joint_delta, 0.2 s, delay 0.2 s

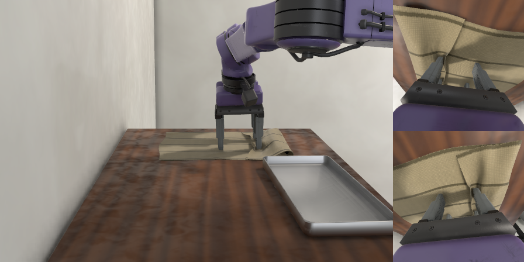R joints 101 34 71 97 -50 -83 -18, 492 -81 17, -7 16 -98, -98 -18 4, 69. L joints 96 24 77 96 -58 -82 14, 479 -4 17, -1 -18 -98, 98 18 -4, 71. Torso joints 647. Base. Camera 352 1039 280, 20 -95 -22, -98 -21 0

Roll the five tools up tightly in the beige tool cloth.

R519530495560499499529500 L517508496547503504536500 T499 B500500500
